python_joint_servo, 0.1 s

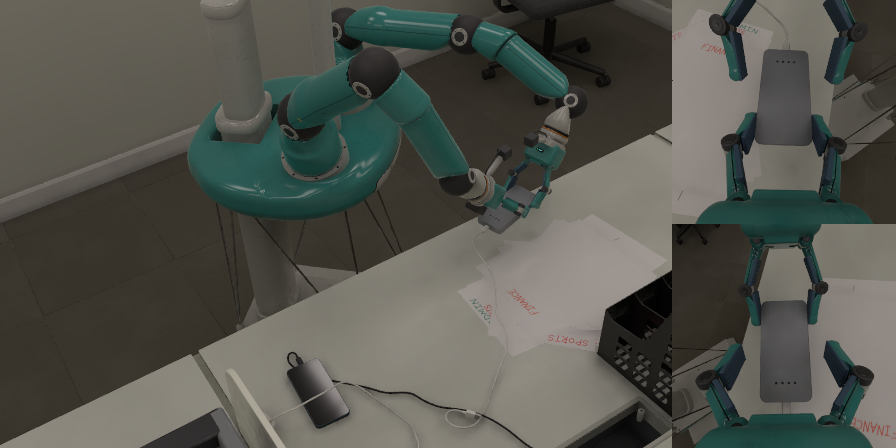R joints 21 35 119 71 28 33, 508 -190 114, 40 60 -70, 83 -55 0, 96. L joints -19 81 42 23 75 70, 539 -147 99, -37 -56 -74, -83 56 0, 66. Torso joints 541. Camera 581 -1623 1276, -24 72 -65, 97 25 -8
right.servo_j([0.364, 0.611, 2.070, 1.241, 0.487, 0.578])
right.gripper.move(0.096)
left.servo_j([-0.323, 1.417, 0.724, 0.394, 1.315, 1.213])
left.gripper.move(0.066)
torso.move(0.541)

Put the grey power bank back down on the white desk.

right.servo_j([0.361, 0.650, 2.061, 1.303, 0.477, 0.511])
left.servo_j([-0.322, 1.417, 0.724, 0.398, 1.318, 1.211])
left.gripper.move(0.055)
